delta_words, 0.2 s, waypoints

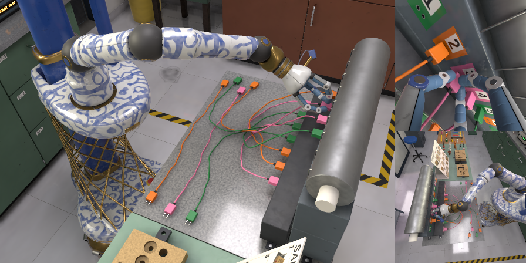R 331 785 833, 77 52 -38, -13 -46 -88, 13, tips 0 -18 145, 5 3 139, -18 10 145. Base. Camera 1754, -4 73 68, 100 6 0

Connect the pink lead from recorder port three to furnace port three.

R right 6 down 1 near 4 tipaway 0 close 13t500514493i496497497m519486489 B500500500
